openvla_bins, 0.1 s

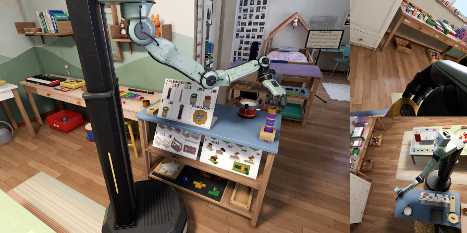R 566 -49 1086, 2 89 46, 43 41 -81, 53, tips 19 18 149, 31 91 150, 8 91 150, -14 52 68. Base. Camera 665, -2 -89 -46

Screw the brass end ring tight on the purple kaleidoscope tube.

128 128 128 127 112 120 121 128 128 128 128 128 128 128 129 128 128 128 128 128 128 128
